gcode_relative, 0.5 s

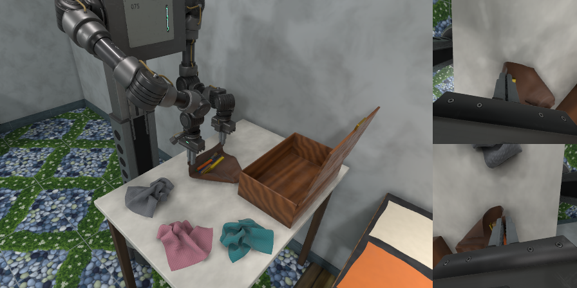R 388 -33 74, 0 -4 -100, -100 -5 0, 7. L 379 175 73, 0 0 -100, 100 5 0, 2. Base. Camera 1098 -664 822, -55 61 -57, 72 69 4

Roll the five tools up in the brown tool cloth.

T1 G91 G1 X6.8 Y0.3 Z3.5 A0.0 B0.0 C0.0 S7.1
T2 G91 G1 X7.0 Y0.2 Z4.4 A0.0 B0.0 C0.0 S0.0
